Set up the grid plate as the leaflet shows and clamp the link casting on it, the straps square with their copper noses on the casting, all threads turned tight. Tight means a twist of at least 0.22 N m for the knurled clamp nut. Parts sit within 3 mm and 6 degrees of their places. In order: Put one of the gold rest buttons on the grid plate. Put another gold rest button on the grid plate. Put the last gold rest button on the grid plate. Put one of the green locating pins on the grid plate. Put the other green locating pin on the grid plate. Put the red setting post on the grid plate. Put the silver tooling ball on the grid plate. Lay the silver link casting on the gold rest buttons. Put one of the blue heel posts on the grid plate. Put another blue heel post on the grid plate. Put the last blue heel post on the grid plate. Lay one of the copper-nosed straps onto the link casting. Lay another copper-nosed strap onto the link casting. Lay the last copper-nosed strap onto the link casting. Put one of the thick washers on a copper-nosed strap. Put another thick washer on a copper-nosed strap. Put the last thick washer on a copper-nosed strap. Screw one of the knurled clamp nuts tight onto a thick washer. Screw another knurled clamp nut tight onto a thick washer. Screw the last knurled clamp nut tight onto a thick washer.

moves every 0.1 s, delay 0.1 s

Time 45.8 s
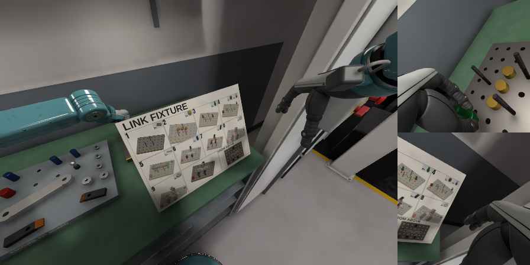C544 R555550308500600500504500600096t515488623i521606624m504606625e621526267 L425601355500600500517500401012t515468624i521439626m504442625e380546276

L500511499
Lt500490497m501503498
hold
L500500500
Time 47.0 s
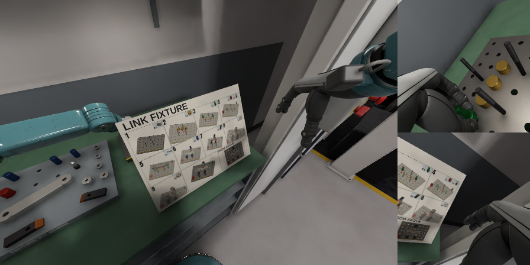C544 R555550308500600500504500600096t515488623i521606624m504606625e621526267 L426609355501600504520503402012t515468624i521440626m504442625e381550276

L500507500
hold
hold
L500501500t500495499i500504499m500502499
Lt499500500i500501500m500501500
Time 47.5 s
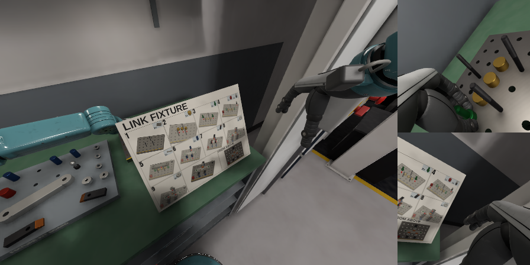C544 R555550308500600500504500600096t515488623i521606624m504606625e621526267 L426611355501600503520503402013t515468624i521440626m504442625e381551276

Lt500501500i500499500m500499500
Lt500502500i500498500m500498500
Lt500503500i500498500m500497500
Lt500504500i500497500m500497500
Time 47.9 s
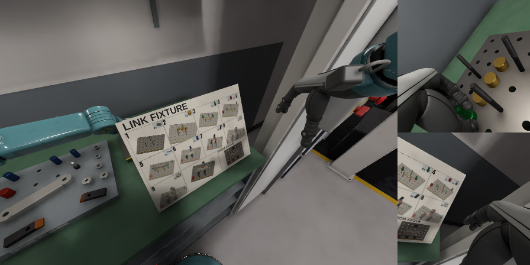C544 R555550308500600500504500600096t515488623i521606624m504606625e621526267 L426611355501600503520503402015t515469624i521438626m504440625e381551276

Lt500509501i500493500m500491500
L500501500t500510501
Lt500511501
Lt500510500
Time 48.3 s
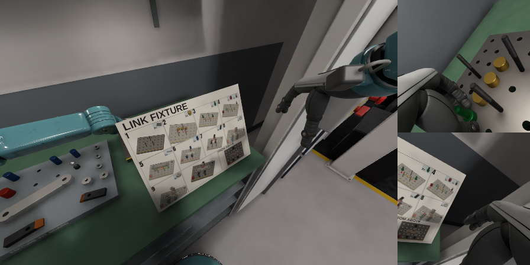C544 R555550308500600500504500600096t515488623i521606624m504606625e621526267 L426611355501600503520503402025t515473624i521432626m504433625e381551276

Lt500509500
hold
L500494500t500505501
L500481500
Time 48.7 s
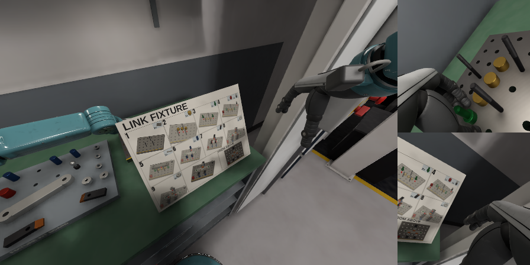C544 R555550308500600500504500600096t515488623i521606624m504606625e621526267 L426611355501600503520503402034t515479624i521430626m504431625e381551276

L497468499500499500500t500498501
L492460496500496500500t500493500
L484465491500491500500e492484491
L474479485500486500500
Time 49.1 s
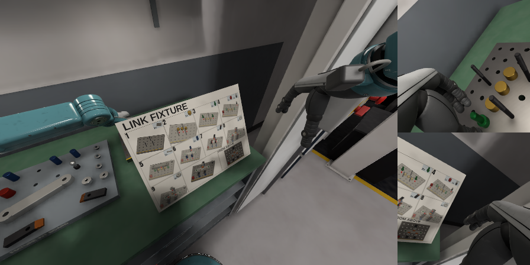C544 R555550308500600500504500600096t515488623i521606624m504606625e621526267 L424597354501600504524503403034t515479625i521430626m504431625e378545274

L466492481499482500500
L464498481499481500500
L464500481499481500500
L465501481499482500500
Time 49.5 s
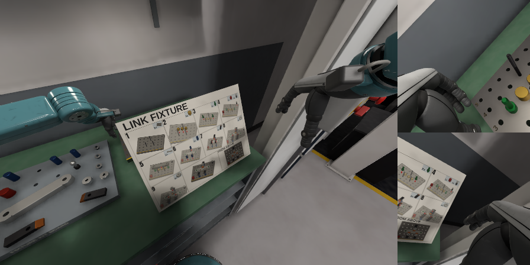C544 R555550308500600500504500600096t515488623i521606624m504606625e621526267 L412594348500600503545503410031t515476625i521430626m504431625e375544268

L465501480499482500500
L464502480500481500500
L464502481500481501500
L465501481499481501500
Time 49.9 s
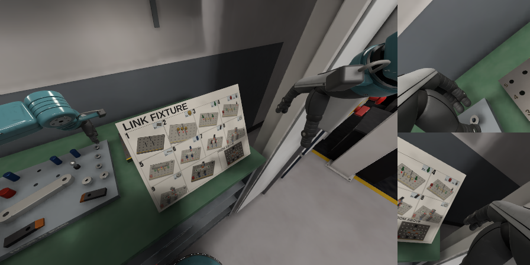C544 R555550308500600500504500600096t515488623i521606624m504606625e621526267 L397594339500600503567502426031t515476625i521430626m504431625e370544259

L465501481499481500500
L465502480499482500500
L465502480499482500500
L464501481500481500500
